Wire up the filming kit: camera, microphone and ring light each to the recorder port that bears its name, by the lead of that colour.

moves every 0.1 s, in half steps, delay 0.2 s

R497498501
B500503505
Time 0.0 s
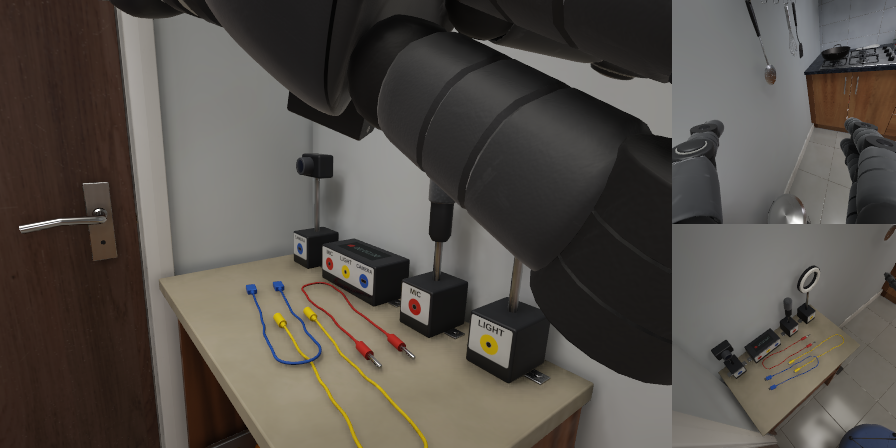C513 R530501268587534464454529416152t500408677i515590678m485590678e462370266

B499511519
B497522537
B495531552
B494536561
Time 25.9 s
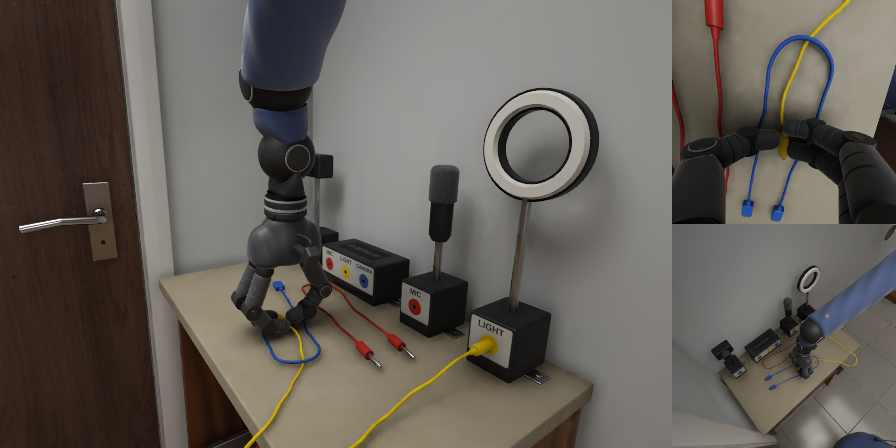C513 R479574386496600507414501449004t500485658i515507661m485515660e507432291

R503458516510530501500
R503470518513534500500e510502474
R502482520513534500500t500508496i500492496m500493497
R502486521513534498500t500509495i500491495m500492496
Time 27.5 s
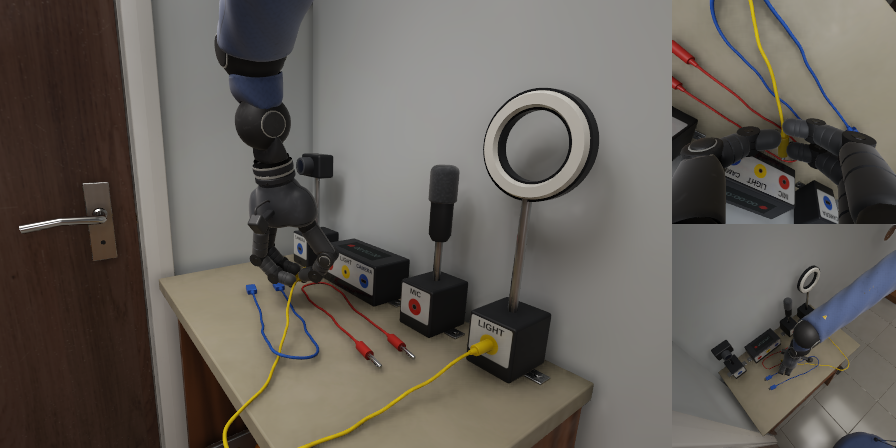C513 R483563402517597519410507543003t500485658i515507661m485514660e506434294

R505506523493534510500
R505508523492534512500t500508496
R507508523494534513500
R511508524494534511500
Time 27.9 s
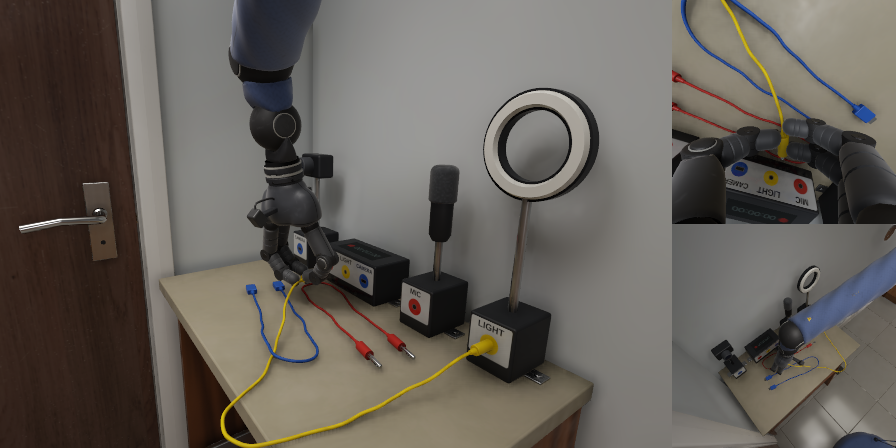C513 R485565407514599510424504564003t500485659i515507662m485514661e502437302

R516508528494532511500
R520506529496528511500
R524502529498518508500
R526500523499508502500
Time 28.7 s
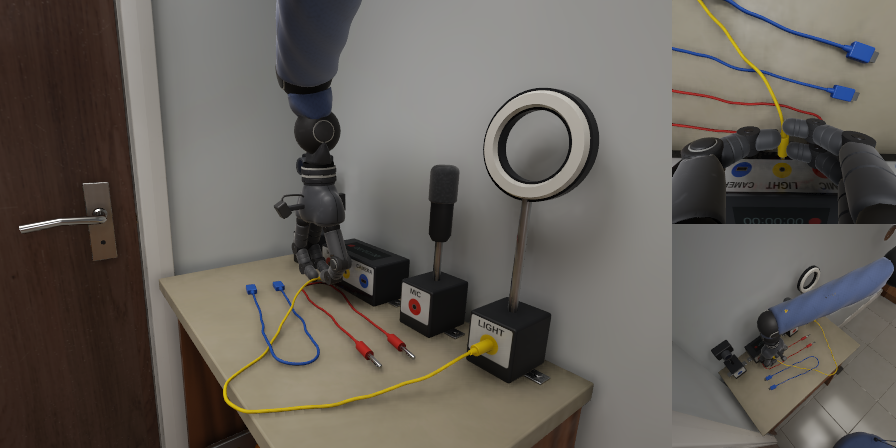C513 R492568416504600503446500584003t500485659i515507662m485514661e499447311

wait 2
R498498499500502500500
hold
R498498499500500500500
hold
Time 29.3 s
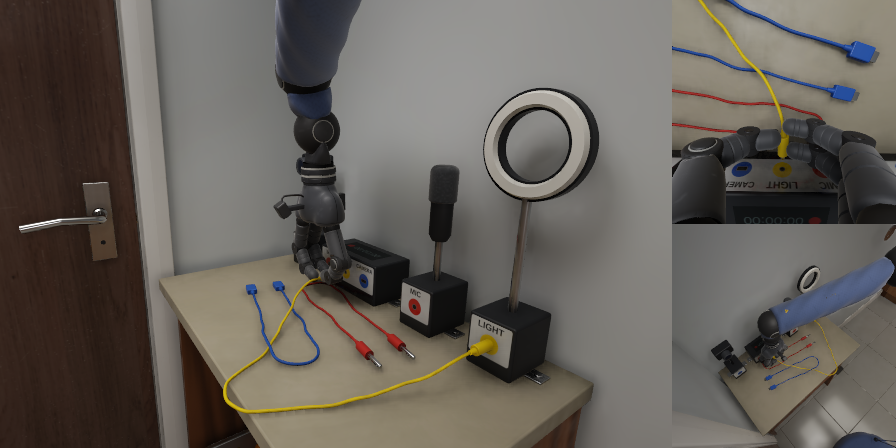C513 R492568416504600503446500584003t500485659i515507662m485514661e499447311

hold
R499496502t500510494i500489493m500491495
R503496503500498500500t500511494
R506496506e493496510
R506494506500496500500e492496512
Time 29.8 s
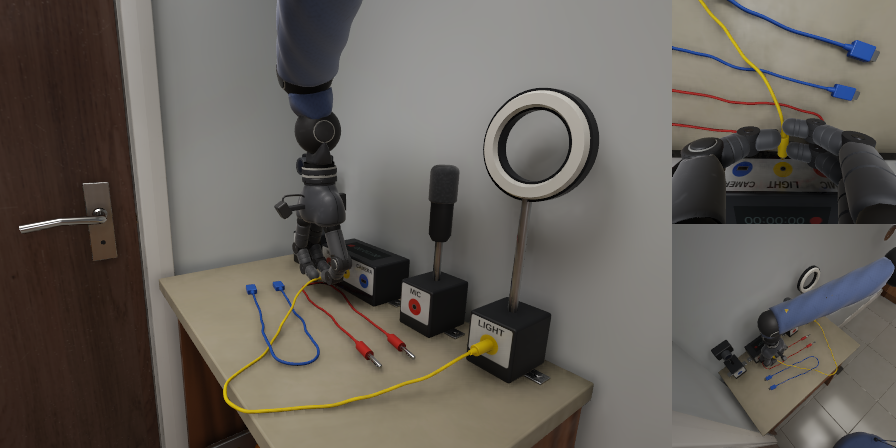C513 R493568416504600503446500584003t500485659i515507661m485514661e499447311

R506494508
R505496506
R506498506
R506498506
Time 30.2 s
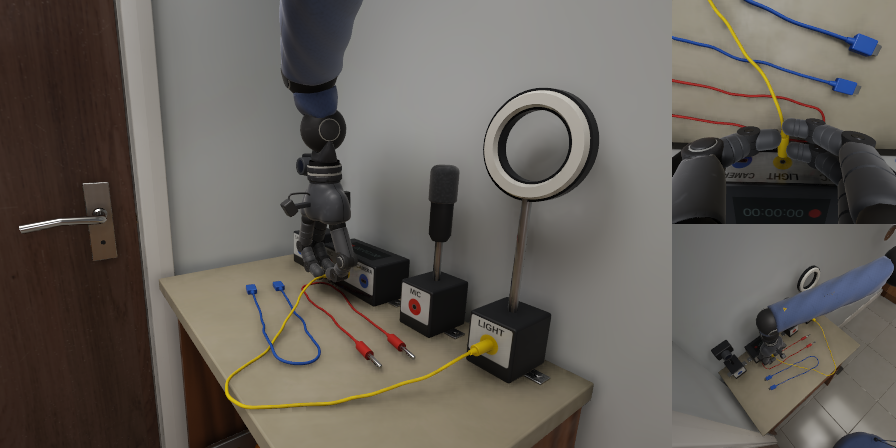C513 R495567417504600503444500583003t500485659i515507661m485514661e499445312

R506498506
R506498506t500512493i500488493m500490494
R508498509t500513492i500487492m500489494
R510498509t500515491i500486491m500488493
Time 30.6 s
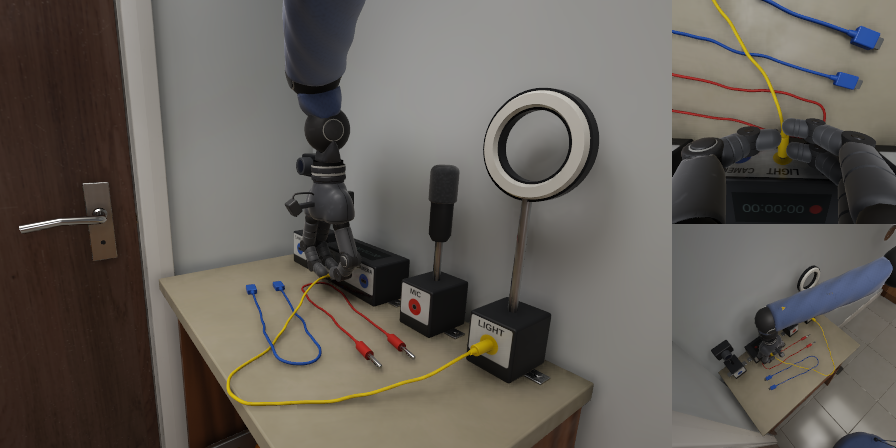C513 R496567418504600503444500583003t500485659i515507661m485514661e498446313

R513498511m500487493
R513496511
R515496511
R519496512
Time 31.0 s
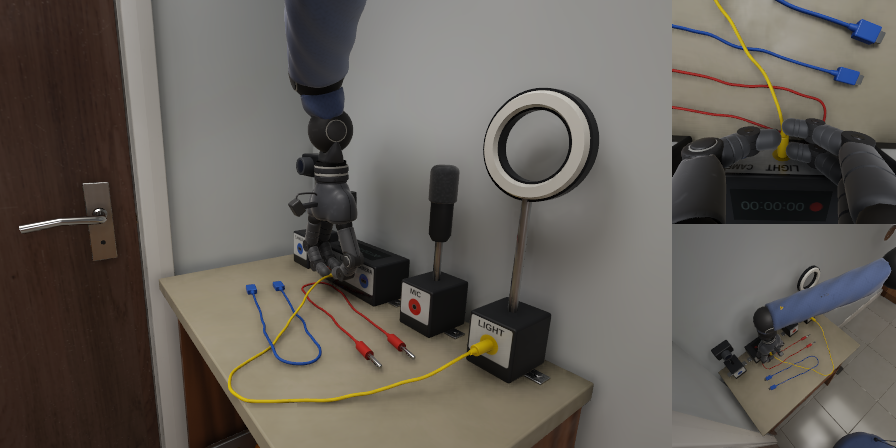C513 R497568419503600503444500583003t500485659i515507661m485514660e497447314

R498498499
hold
hold
R500496500
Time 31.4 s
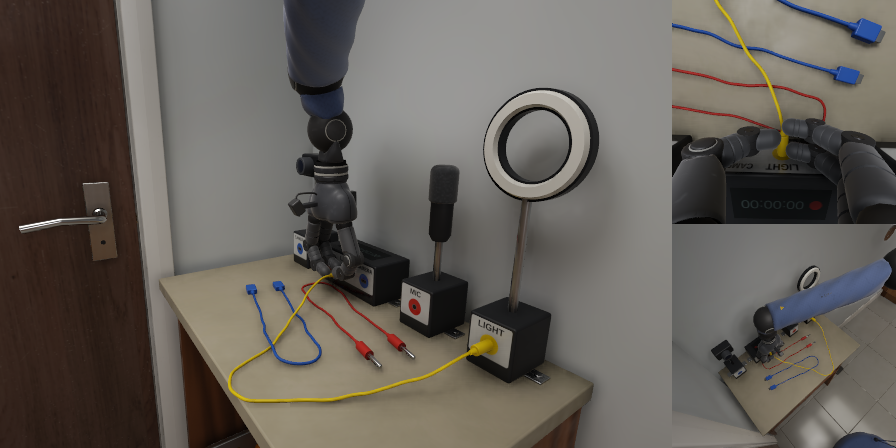C513 R497568420504600503444499583002t500485659i515507661m485513661e497447314

hold
hold
R496496499
hold
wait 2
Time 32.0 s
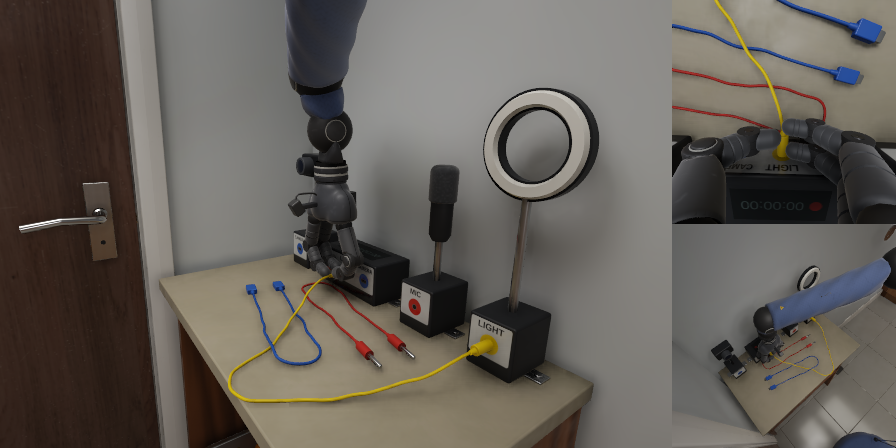C513 R497568420504600503444500583002t500485659i515507661m485513660e498447314

Rt500516490
R498496499t500511493i500492494m500492495
R499496497t500501497i500504497m500501498
Rt500494499i500513499m500506499
R498496499t500492500i500514499m500507500
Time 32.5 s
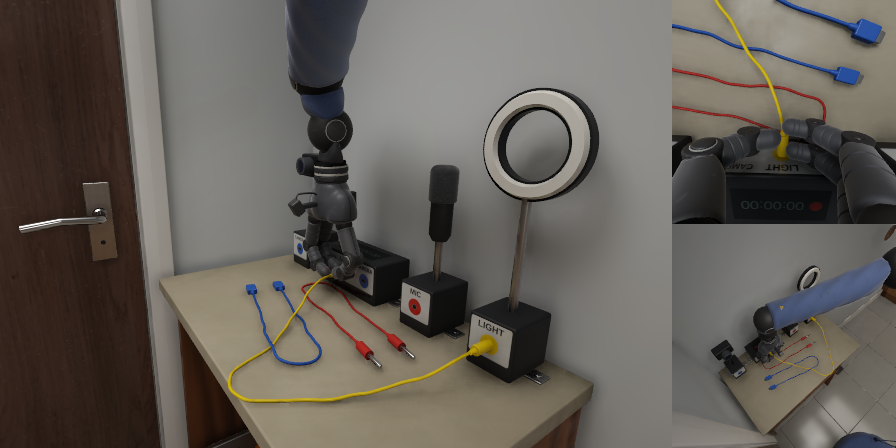C513 R497568420504600503444500583003t500485659i515507661m485513661e498447313

Rt500492501m500507500
Rt500496501i500505501m500503501
Rt500499500i500501500m500501500
hold
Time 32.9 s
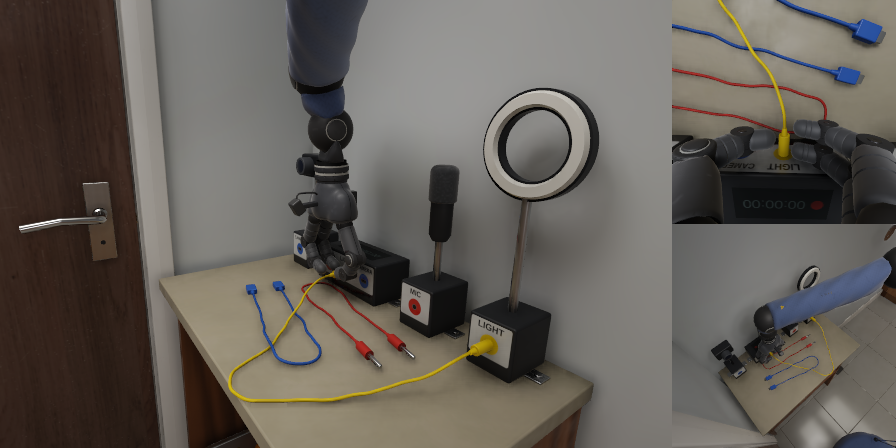C513 R497567419504600503444500583020t500478658i515521660m485521660e498447313

hold
R496496499
hold
R494492498t500498500i500501500m500502500
R489474494
R483456493501498498500t500498500i500502500m500502500
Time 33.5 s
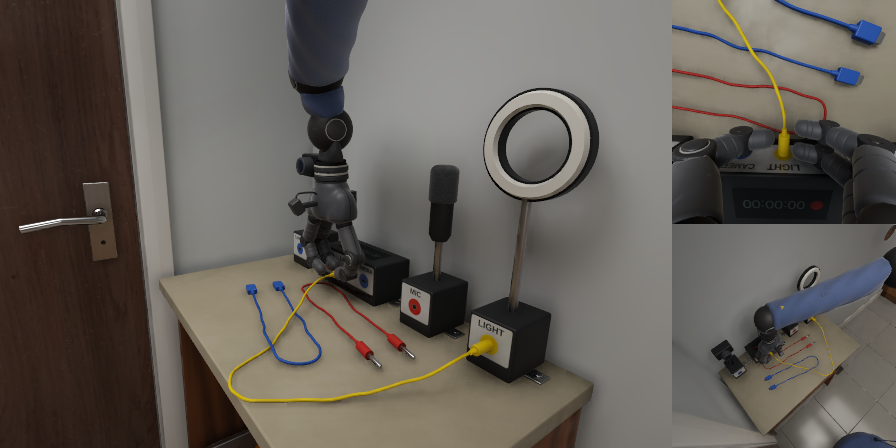C513 R497567419504600503444500583021t500477658i515521660m485521660e498446313

R474454490502488494500i500502500
R466464489503476490500m500501500
R464476493504468487500
R466488495507466485500e498474493
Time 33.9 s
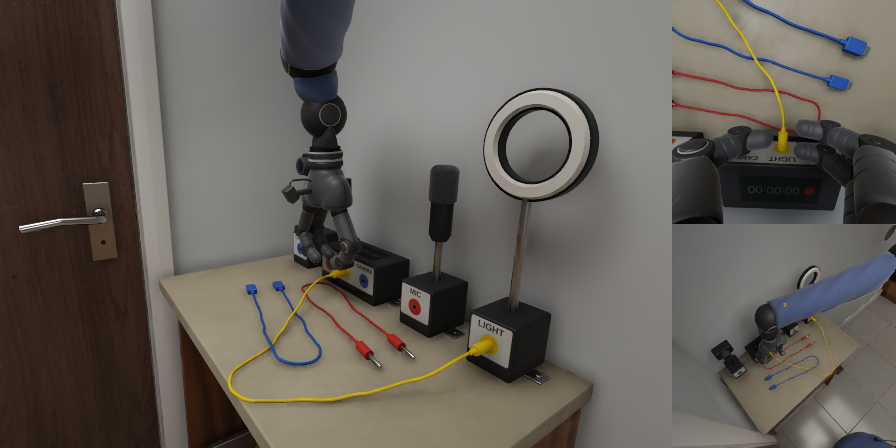C513 R494560418505600504441500581024t500476658i515523660m485523660e499442311

R468496494507466485500
R470496495508466488500
R470498495509466490500
R472498495509464490500
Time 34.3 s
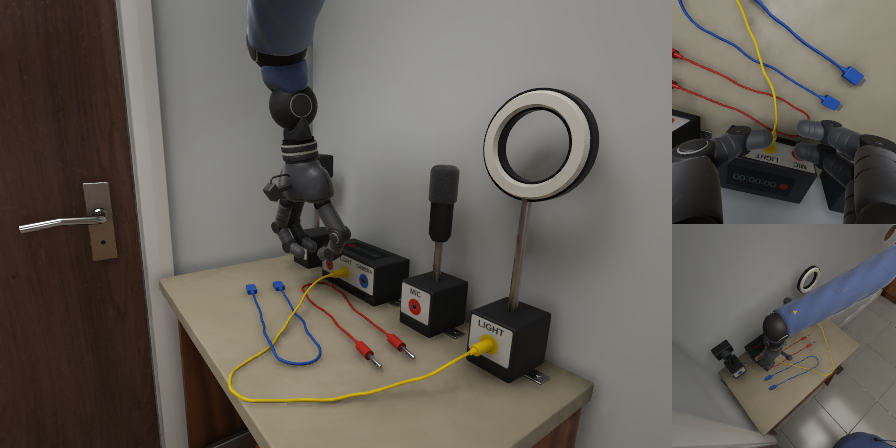C513 R488558416514598511424504565025t500475658i515523660m485523660e498435308

R471498497507464492500
R473498500506464494500e507494483
R475500500503464497500e507496483
R479500502503462499500e510502482
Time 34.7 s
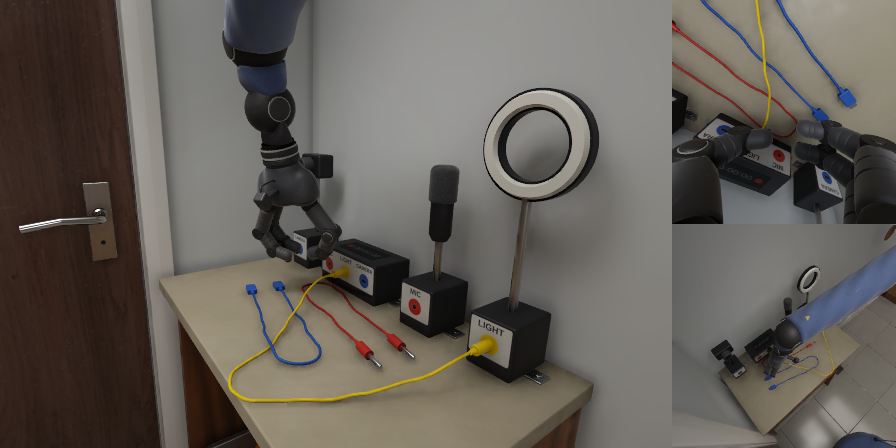C513 R483557416517596521410507543025t500475658i515523660m485523660e500433304

R480500504499462502500e506500489
R484500505495462503500e500500500
R485502508492464504500
R486502510491464503500
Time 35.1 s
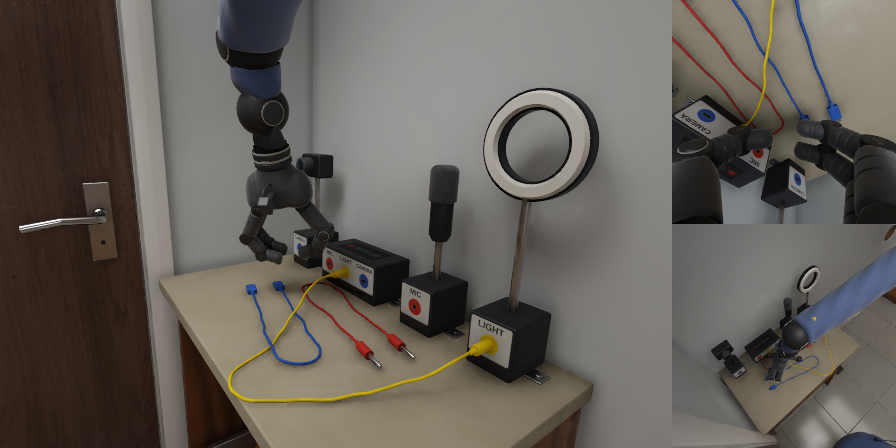C513 R478558416512596526402507517025t500475658i515523660m485523660e501431301

R488502511487466502500
R488500511485466502500
R488502513483466501500
R490502512481466500500
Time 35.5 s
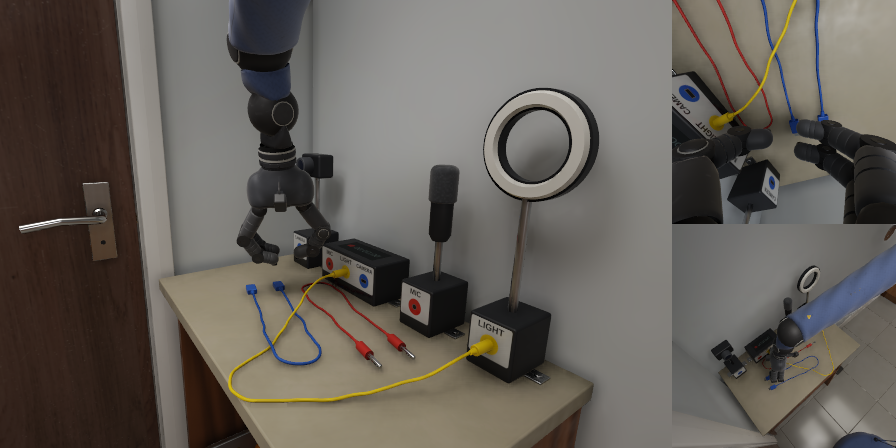C513 R476559418503598521401505490025t500475658i515523660m485523660e499430304

R490502512482468498500e457486558
R490502512484470499500
R491502508488476498500
R494500506492484498500
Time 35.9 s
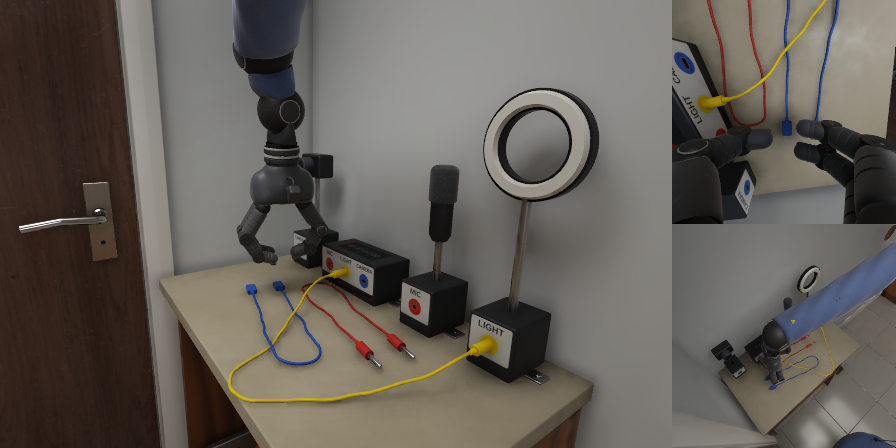C513 R474560420499600508406502466025t500475658i515523660m485523660e492428314

R497498503495492496500
hold
R496498499500500500500
hold
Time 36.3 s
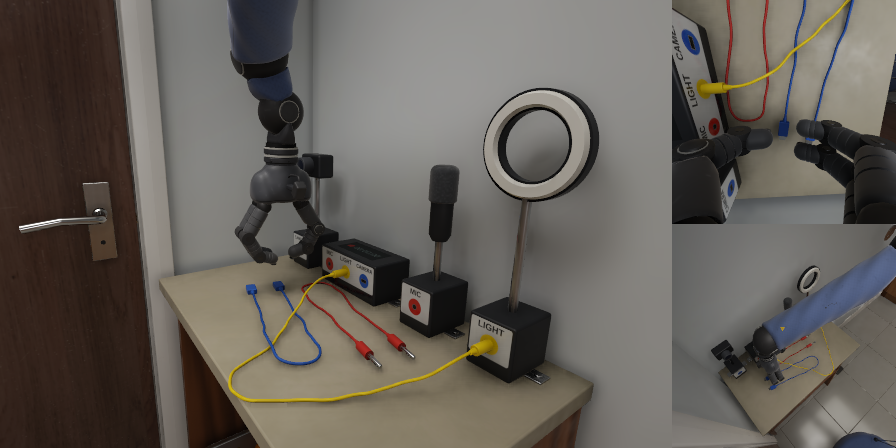C513 R473560421499600501411500454025t500475658i515523660m485523660e486426321

R498498499500500500500
R497500501
R494514505
R492532506500502500500
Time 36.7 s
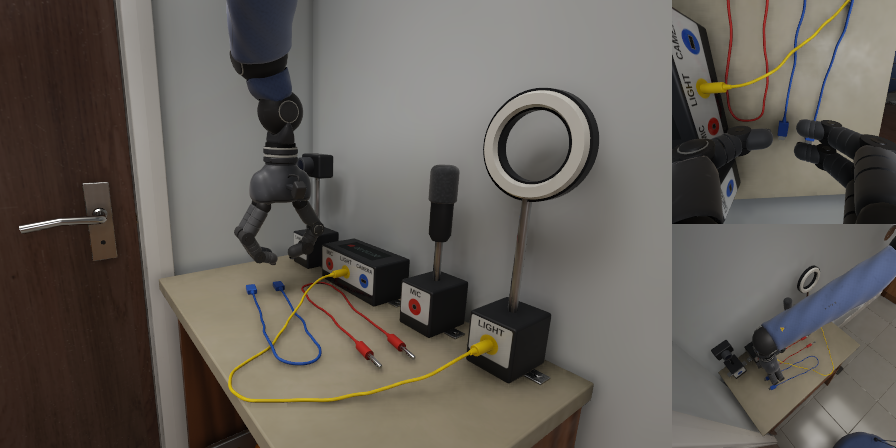C513 R473560421499600501411500453025t500475658i515523660m485523660e486426321

R491546508500504500500
R493550508501504498500
R494548506
R494540505
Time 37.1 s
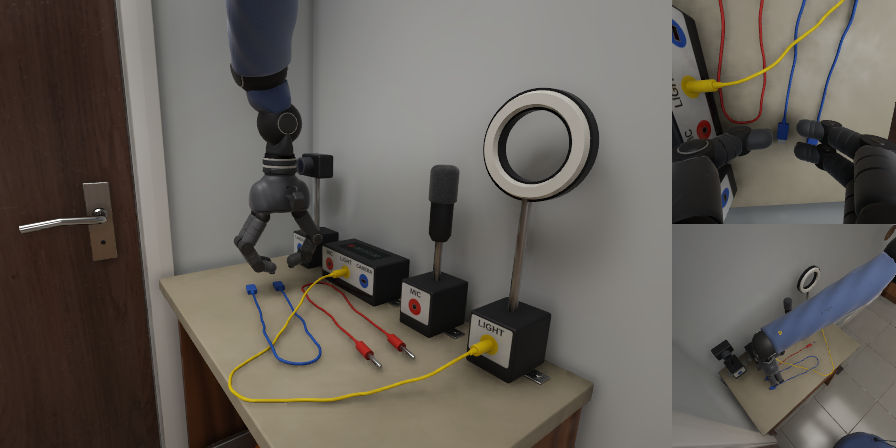C513 R472567422499600501411499455025t500475658i515523660m485523660e486431323

R496530501e499524510
R498520499e498514508
R498508499
hold
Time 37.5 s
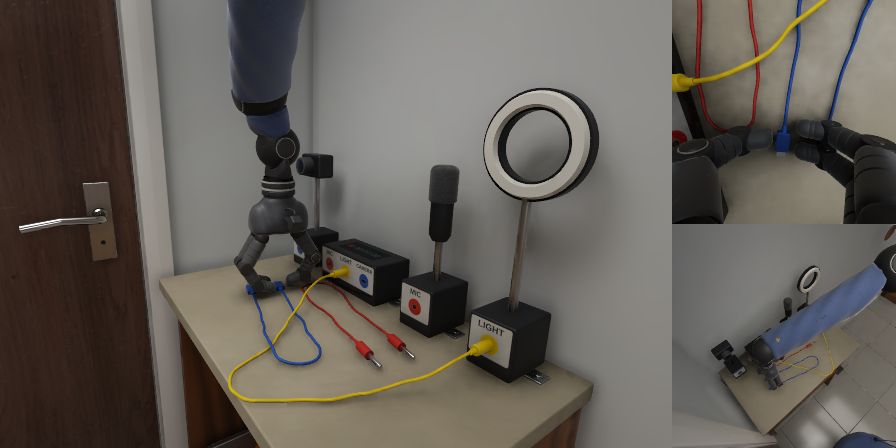C513 R472576423500600501410500455025t500475658i515523660m485523660e486437326

Rt500505500i500495500m500497501
hold
Rt500505500i500495500
Rt500503500i500495500m500497501
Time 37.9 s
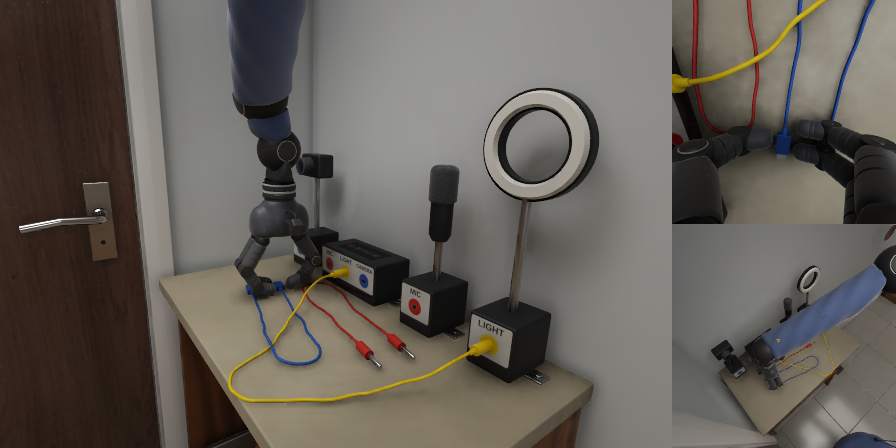C513 R472576423499600501410500455023t500476658i515523660m485521659e486437326

Rt500503500i500495500m500497501
Rt500503500i500495500m500497501
Rt500503500i500495500m500496501
Rt500503500i500495500
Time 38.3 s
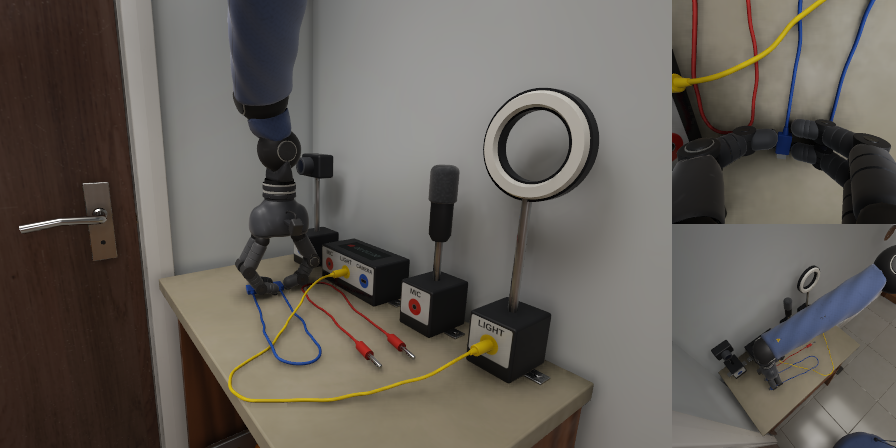C513 R471576423499600501411499455014t500481658i515516660m485519659e486437326

Rt500498500i500495500m500501500
Rt500501499i500499499m500499499
Rt500503498i500497498m500497499
hold
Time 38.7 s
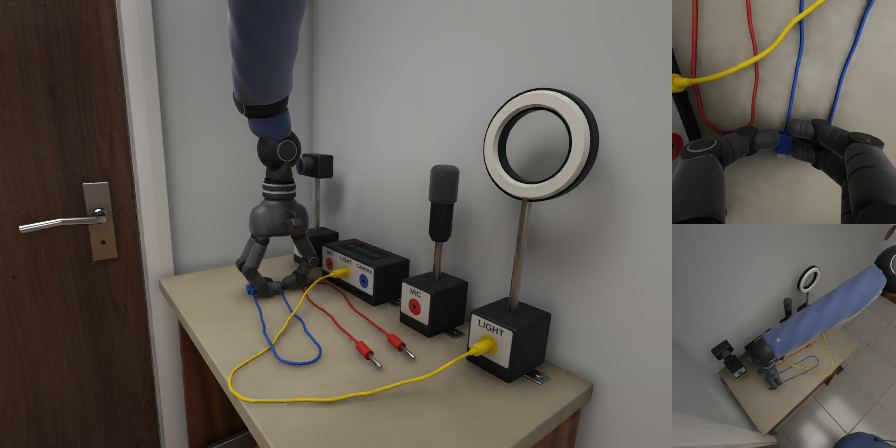C513 R471576423498600501411499455010t500483659i515512661m485518660e486437326

hold
hold
R497502501t500504498m500496499
R497498501i500497498
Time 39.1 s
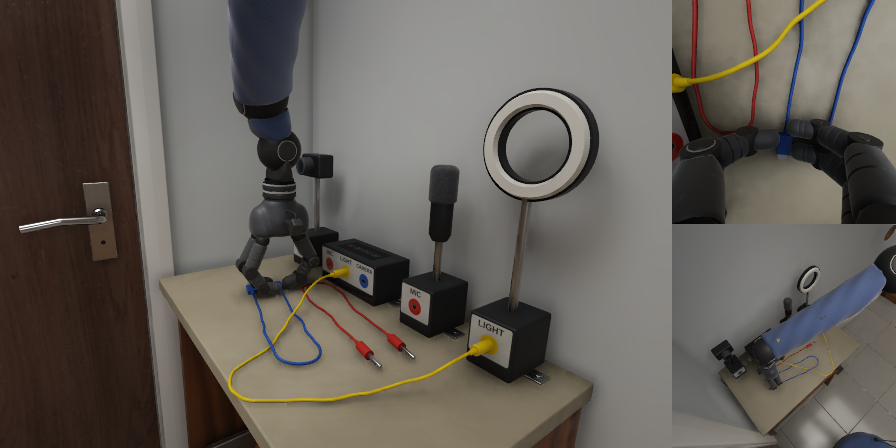C513 R471576423498600501411499455009t500483658i515512660m485519659e486437326

Ri500496498m500495499
R498494499t500505498
R496478499
R496462501503504499500t500506497i500495497m500495498
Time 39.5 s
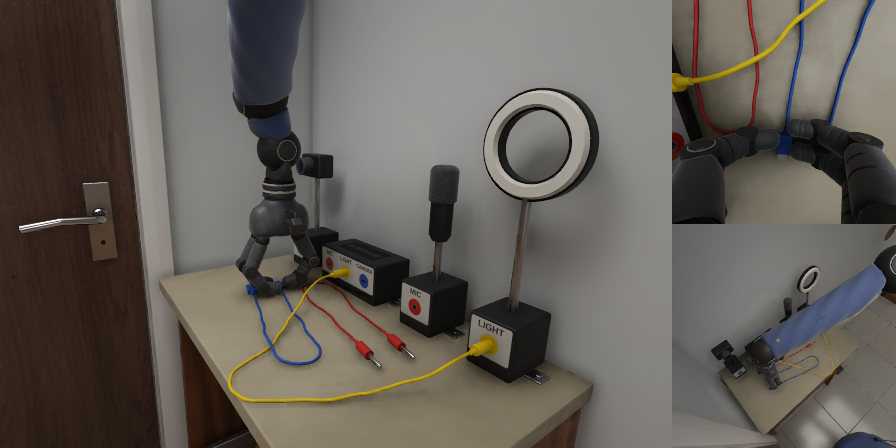C513 R472576423499600501411500455009t500484658i515512660m485518659e486437326

R494448506506512500500
R490446512512522502500t500507496i500494497m500494497
R489456515516528503500
R489472515518530504500
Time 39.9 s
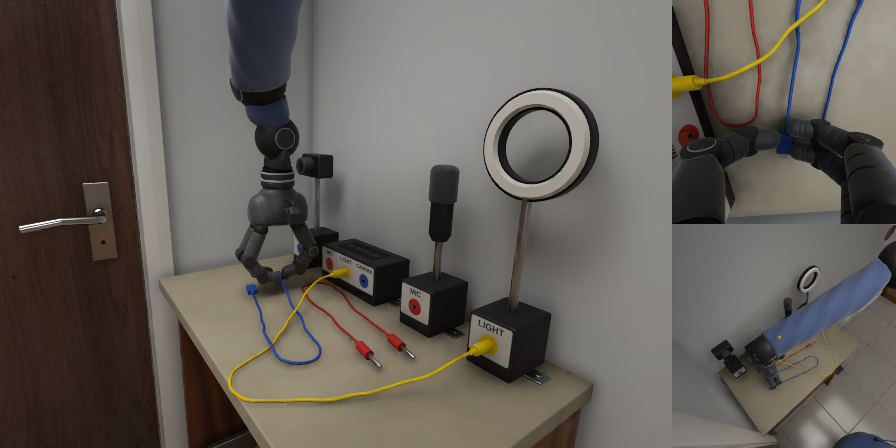C513 R471570424499600504409501459008t500484658i515512660m485518660e487433323

R488484517518532502500t500508496i500493496m500493497
R486488519519534500500e522518476
R483490520519534500500t500509495i500492495m500492496e516514484
R485490520517534499500
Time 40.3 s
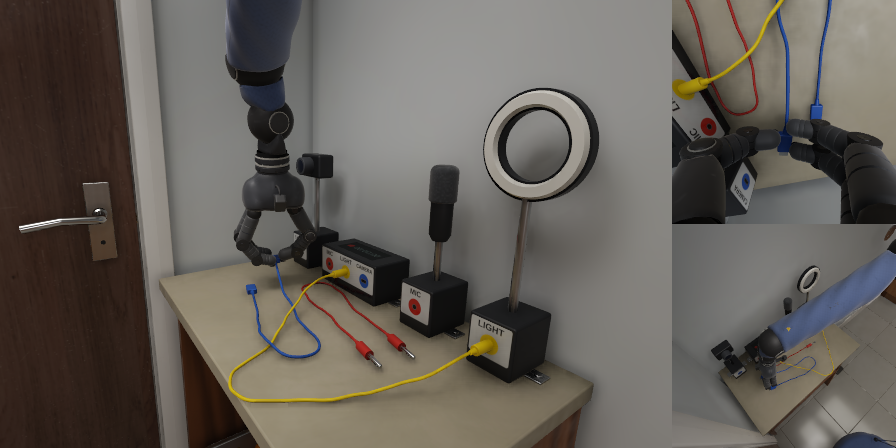C513 R469563427500599516402504480008t500484658i515512660m485518660e493434316

R485496520513534498500t500510495i500491495m500491496
R486498523509536497500
R484500524504536499500t500511494i500490495m500490496
R484502524502536501500
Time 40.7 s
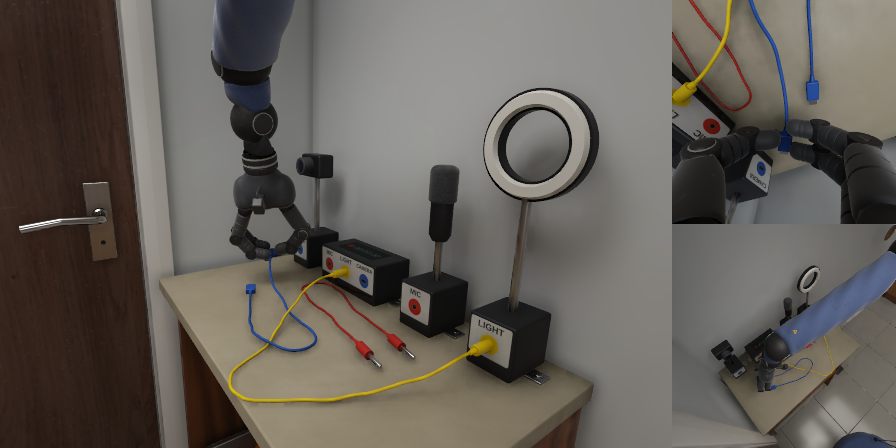C513 R467562432507596527400505506008t500485658i515512660m485518660e495436315

R488502525497536503500t500512493i500489494m500488495
R488502525494536505500e469516545
R488506524491536508500t500513493i500488493m500487494e466520548
R488508524490534512500e466524548
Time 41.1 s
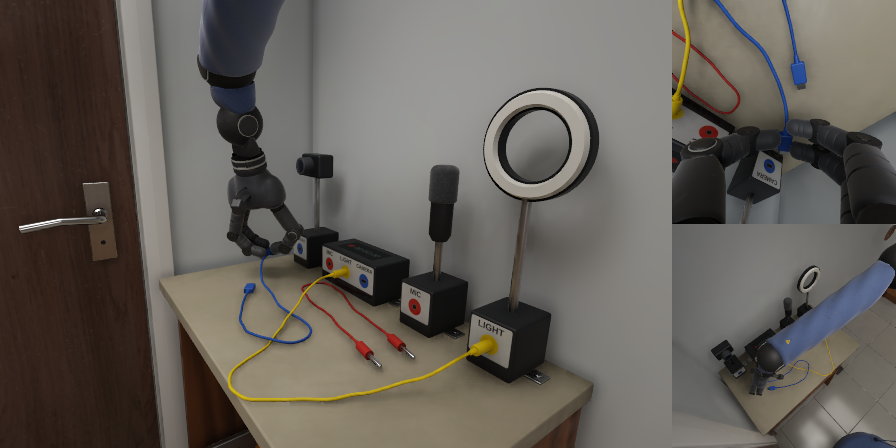C513 R465562437513596525405505532007t500485658i515512661m485518661e491440321

R492508525488534513500t500514492i500487492m500486493e470534543
R494508525488532513500e470538541
R494510525489532515500t500515490i500486491m500485492e471540539
R500510527491532516500e471540537
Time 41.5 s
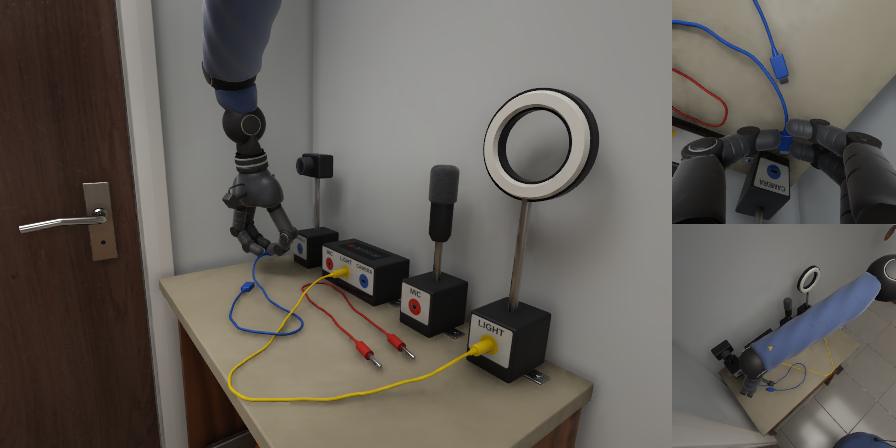C513 R463564442511598515417501555007t500485658i515512661m485518661e484444331

R506508529491528516500e470534535
R512506529493524515500t500516490i500485491m500484492
R518502529497516510500
R524500524499508504500
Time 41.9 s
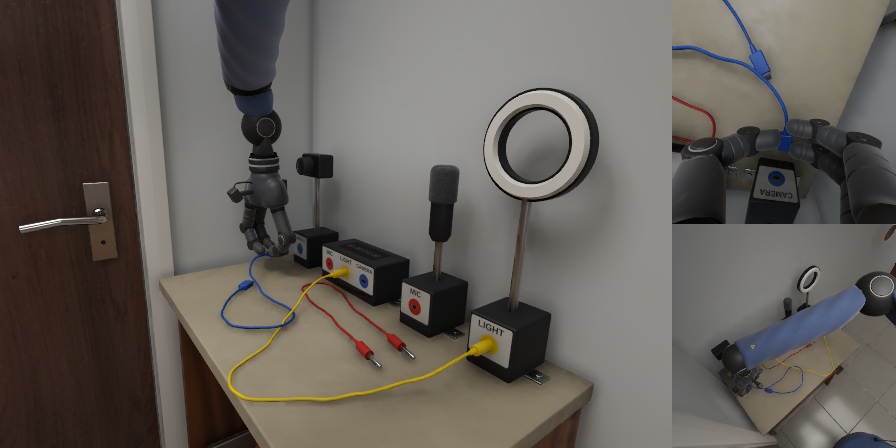C513 R463567447501600506431496573007t500485658i515512661m485518661e478451338

R515498513
R505498504
hold
hold
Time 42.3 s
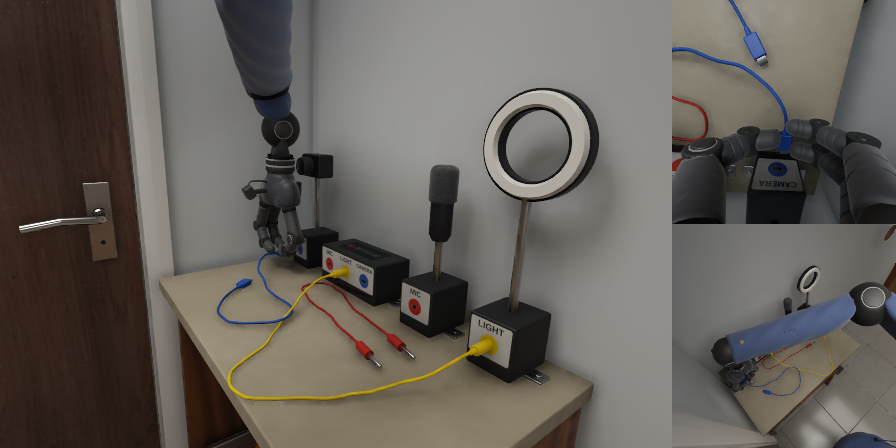C513 R467567452496600504438495578007t500485659i515511661m485518661e474454342

R499498497501502498500
R501496498502504492500
R503494499507504485500
R501492498509506480500
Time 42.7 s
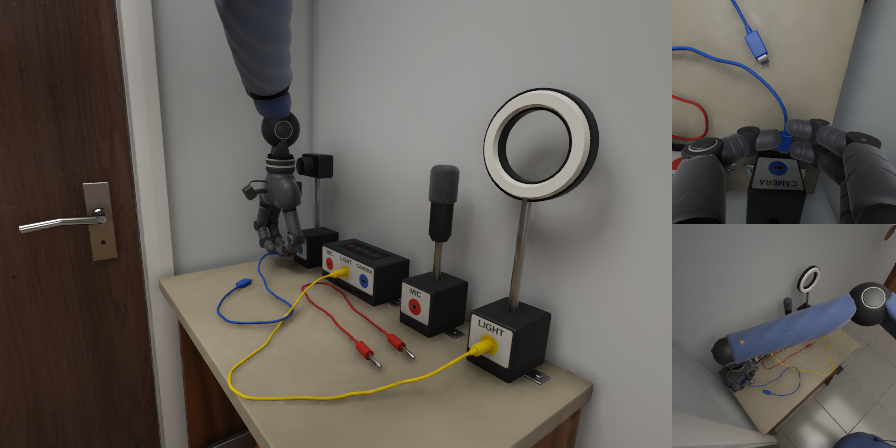C513 R467567452497600505438495578007t500485659i515511661m485518661e474454342

R501494498509506478500
R501494498507506479500
R503494499506504481500
R505494504504502487500
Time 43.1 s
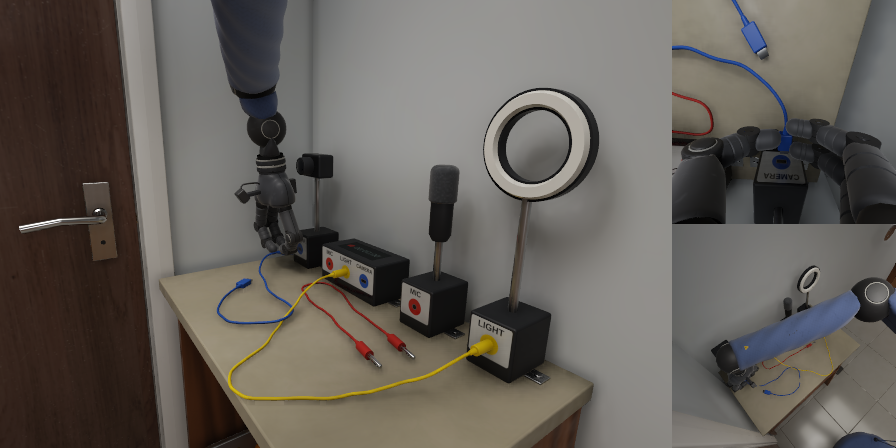C513 R468567452510599510440498580007t500485659i515511661m485518661e476452341

R505498504
R505498506
hold
hold
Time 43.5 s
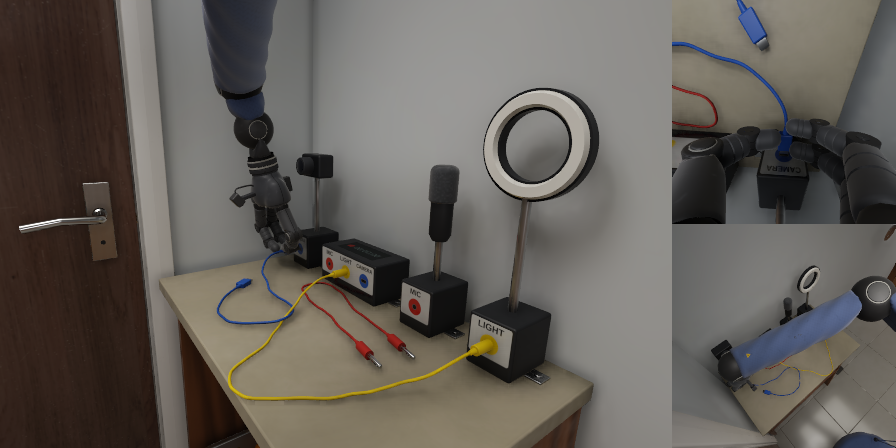C513 R470566453520597512442502581007t500485659i515511661m485518661e475450341

R499498497
R501498498
R503498499
hold
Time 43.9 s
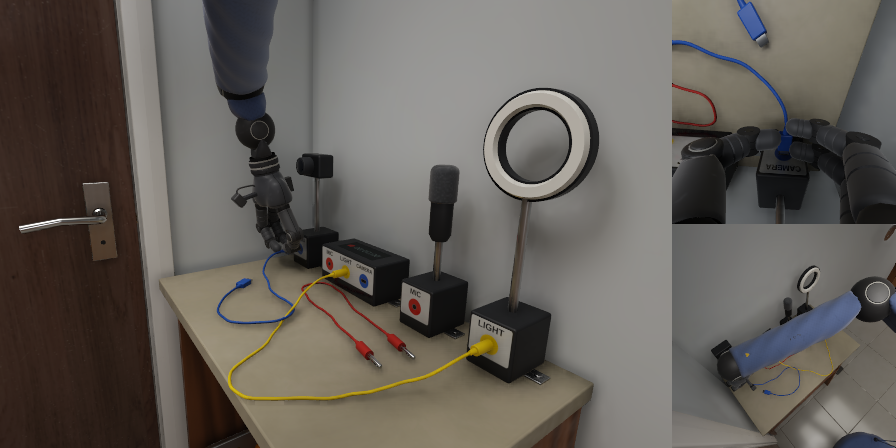C513 R471566453520597512442502581007t500485659i515511661m485518661e475450341

R501496503
R505496506
R508498507
R510498507
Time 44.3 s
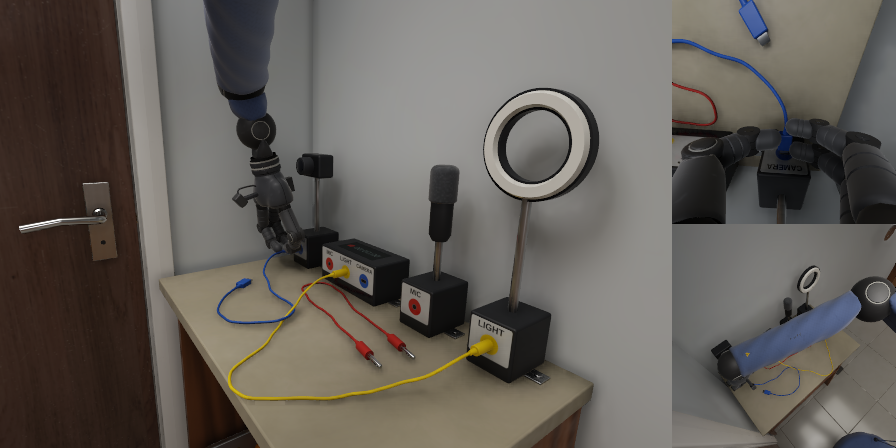C513 R471566453520597512442502581007t500485659i515511661m485518661e475450341

R514496509
R515496511
R515498511
R517500512
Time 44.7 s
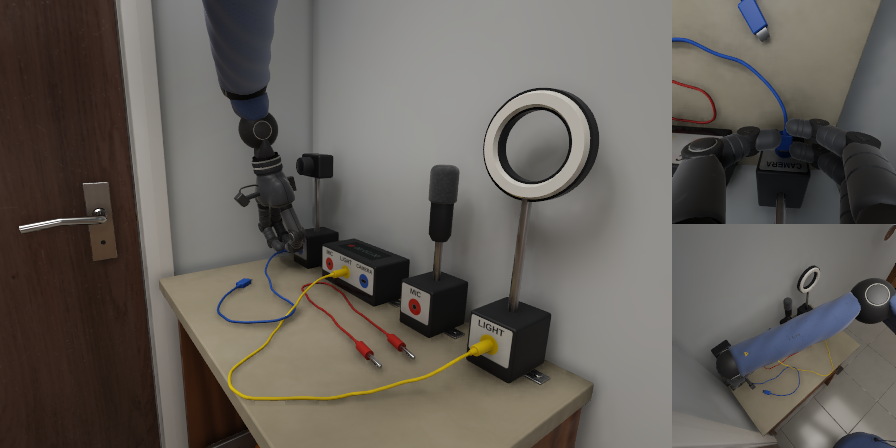C513 R472566454520597512442502581007t500485658i515511662m485518661e474451342

R517500512
R515498511
R518498510
R498498499
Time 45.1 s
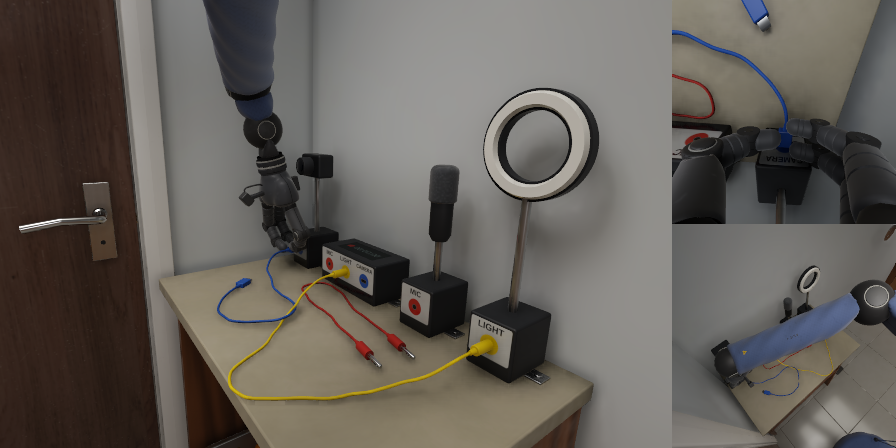C513 R474566455519597512442502581007t500485659i515512662m485518661e473451343

hold
hold
R500496500
hold
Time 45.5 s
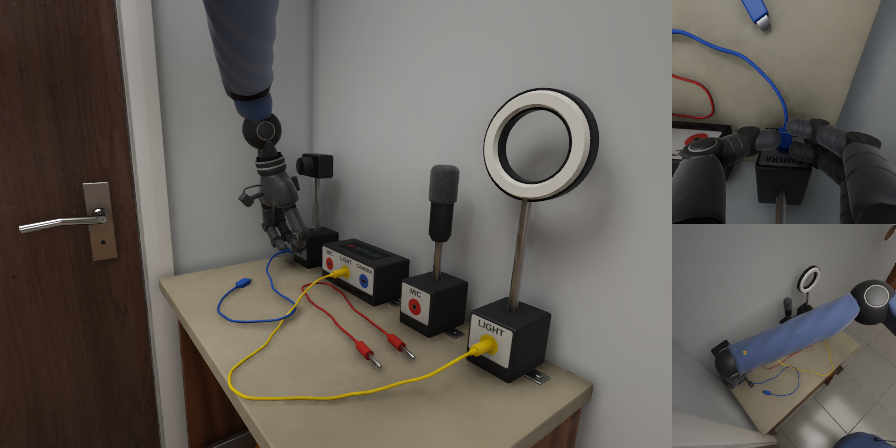C513 R474566455520597512442502581007t500485659i515512662m485518661e474451342

hold
R498496499500500500500
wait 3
Rt500517489
Rt500513492i500488492m500487493
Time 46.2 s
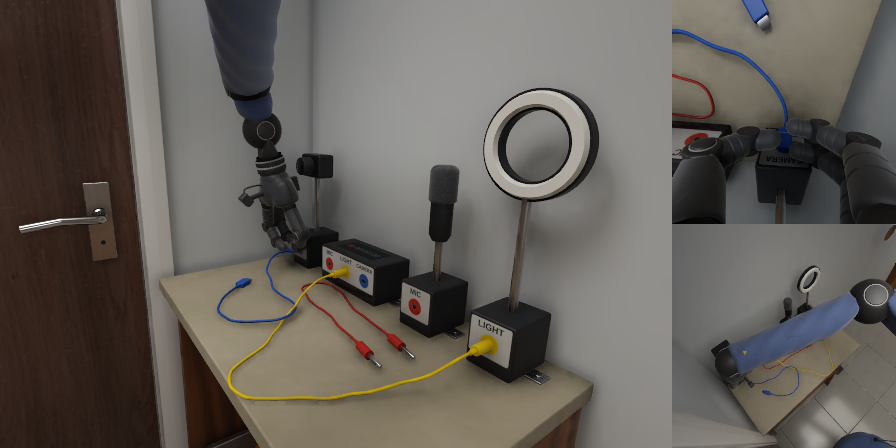C513 R474566455520597512442502581007t500485659i515512662m485518661e474451342

Rt500503496i500498495m500495496
R499496497500502500500t500495500i500507498m500502499
Rt500493500i500509498m500503499
Rt500492501i500510500m500504500
Rt500496501i500505501m500503500
Rt500499500i500501500m500503500
hold
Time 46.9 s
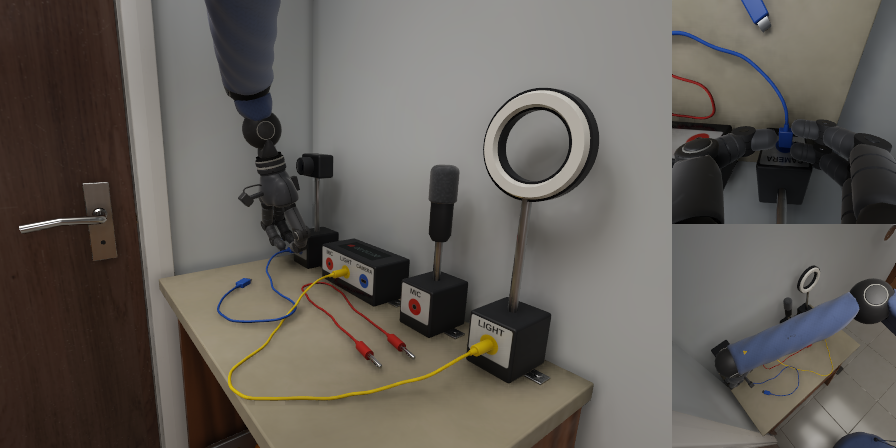C513 R474566455520597512442502582018t500479659i515519660m485519660e474451342

hold
R496496499t500498500i500502500m500503500
R491480495i500502500m500503500
R487460489m500504500
R489454474503510503500t500498500i500502500m500501500
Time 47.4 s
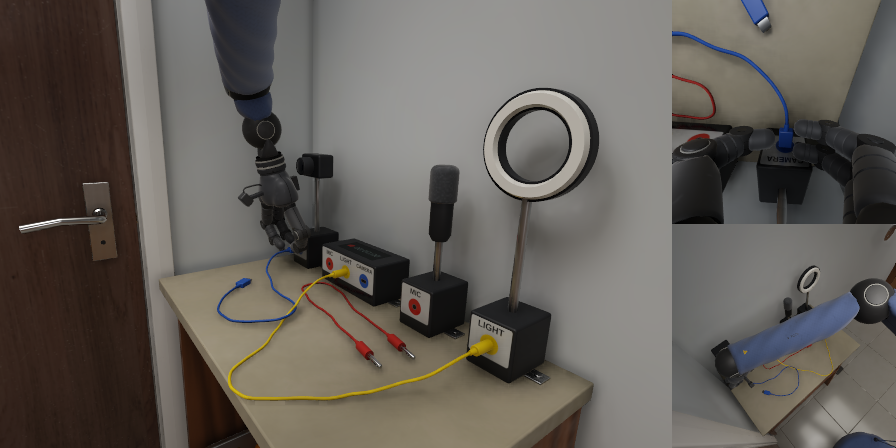C513 R473566455520597512442502582022t500477658i515521660m485523660e474451342

R496460453506520508500e539472458
R507474439509528511500m500499500e549468444
R513486433509532511500e556482436
R513496433511534512500e562506431
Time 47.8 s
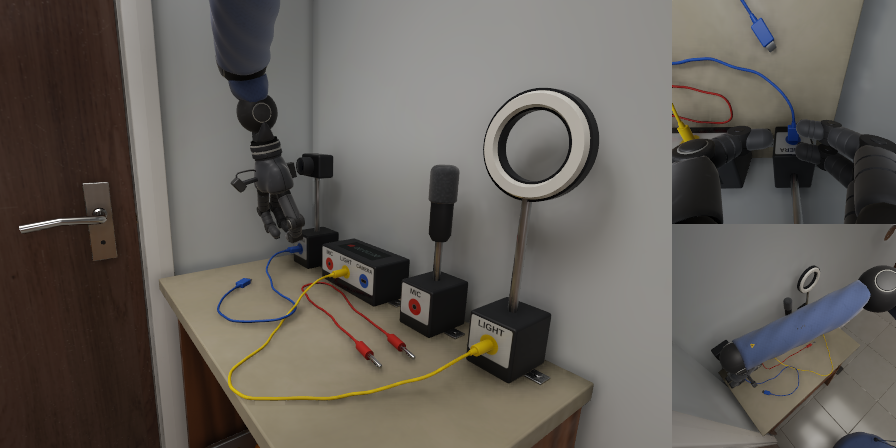C513 R472557448518597514450497587026t500475658i515523660m485525660e479445336

R514496437511534512500e563518428
R515498438511534512500e561524425
R514500437512532510500e558522424
R514504435512532508500e549518430
